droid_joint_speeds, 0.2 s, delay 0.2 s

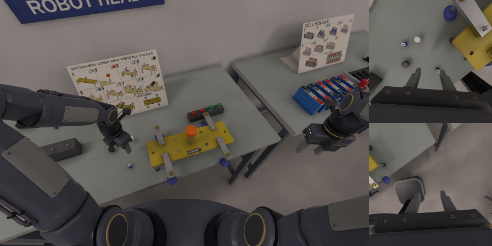R joints 17 3 -13 110 -20 58 -16, 325 -421 1068, 0 0 -100, -10 -100 0, 50. L joints 6 22 -2 121 -32 39 -13, 373 266 963, 0 0 -100, -51 -86 0, 48. Torso joints 589. Base. Head 1 54. Camera 45 1 1594, 59 2 -81, 3 -100 0

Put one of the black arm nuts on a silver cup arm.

[0.00, 0.00, 0.00, 0.00, 0.00, 0.00, 0.00, 0.54, 0.18, 0.24, -0.32, -0.37, 0.37, -0.07, 0.77, 0.56, 0.000, 0.000, 0.000, 0.00, 0.00, 0.00]
